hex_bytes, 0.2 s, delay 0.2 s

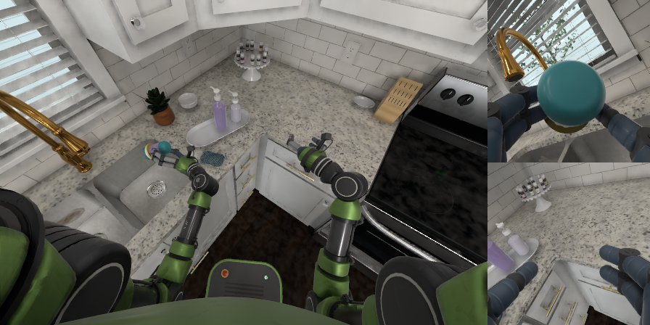R 209 517 427, 1 41 91, 96 24 -12, 64, tips 0 -41 145, 12 40 147, -12 40 147. L -324 585 430, -90 -25 36, 15 59 79, 38, tips 0 28 145, 12 -27 146, -12 -27 146. Base. Head 5 57. Camera 1687, 0 84 54, 100 0 0

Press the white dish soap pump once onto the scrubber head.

7F28038078008008007F58008008008008008008008008007F68087FD800800800D17800800800800800800800800800800800800800800
